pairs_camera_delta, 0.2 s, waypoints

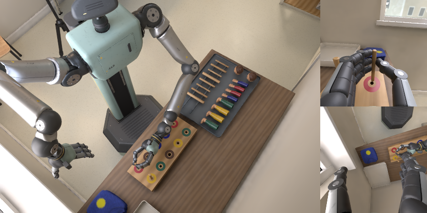R -340 220 1023, 6 43 90, 76 -60 24, 126, tips 0 -75 145, 23 74 147, 0 74 147, -23 74 147. L -116 294 1346, -60 75 -27, -79 -51 33, 6, tips 0 13 145, 23 -11 146, 0 -11 146, -23 -10 146. Base. Camera 1454, -6 -44 -90

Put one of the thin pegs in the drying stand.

R: position x=+0 y=+0 z=+0 index index_x=+0 index_y=+0 index_z=+0 middle middle_x=+0 middle_y=+0 middle_z=+0 ring ring_x=+0 ring_y=+0 ring_z=+0 | L: position x=+1 y=+2 z=+4 grip=-6 thumb thumb_x=+0 thumb_y=-7 thumb_z=-3 index index_x=+0 index_y=+3 index_z=-1 middle middle_x=+0 middle_y=+4 middle_z=-2 ring ring_x=+0 ring_y=+4 ring_z=-2 | base forward=+0 left=+0 turn_left=+0.0
